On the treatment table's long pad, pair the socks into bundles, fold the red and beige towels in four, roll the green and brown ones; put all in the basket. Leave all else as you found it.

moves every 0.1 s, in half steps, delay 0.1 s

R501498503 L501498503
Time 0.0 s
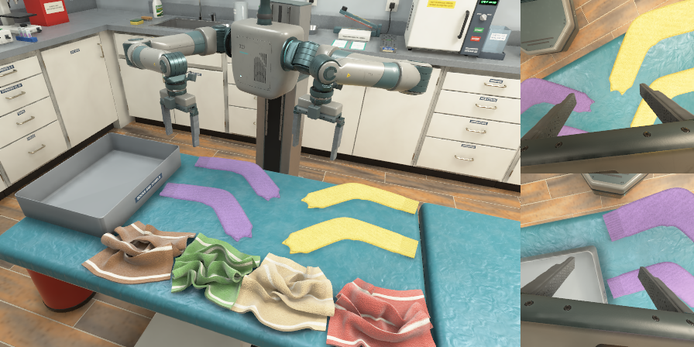C534 R433643523500600500580500440128e384585592 L547634491500600500580500440128e625580523

B501503502
B503511507
B506523515
B510535522
B512545529
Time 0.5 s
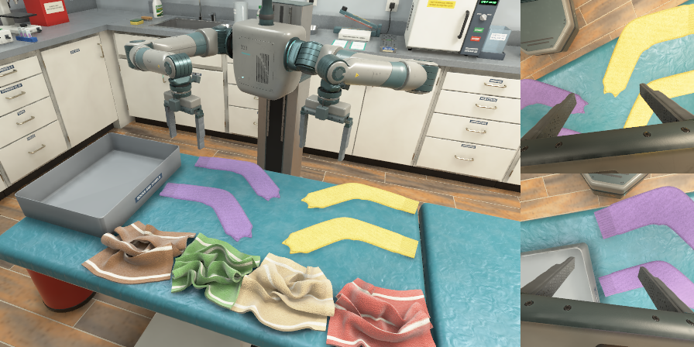C534 R443643514500600500582500443128e392585580 L558634486500600500583500443128e635580520

B514553534
B515559538
B516563540
B516565541
B516564541
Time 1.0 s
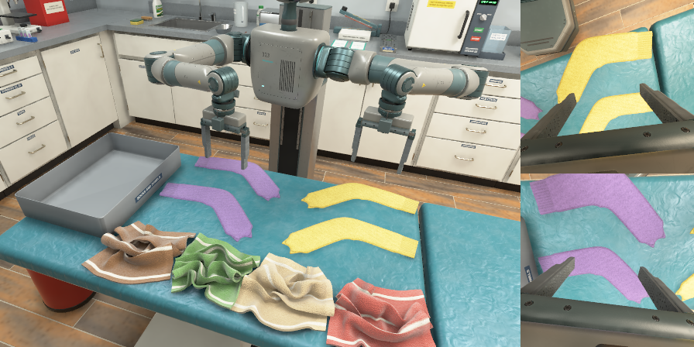C534 R485643480500600500589500455128e424585539 L602634469500600500590500456128e673580514

L498496503 B515561540
B514556537
B512549532
B510540526
B508529519
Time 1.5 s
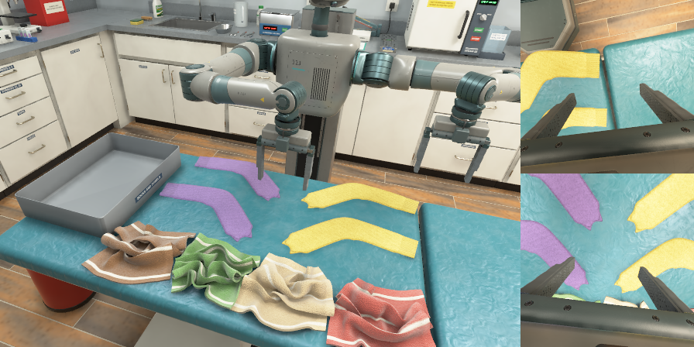C534 R523643457500600500594501466128e452585511 L641634460500600500594500467128e703580513

B505518512
R493498503
hold
hold
hold
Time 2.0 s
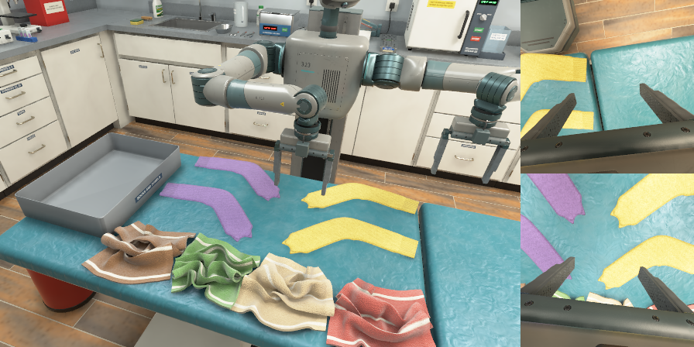C534 R531643453500600500595500469128e463585502 L649634459500600500595500469128e714580513

hold
hold
hold
hold
hold
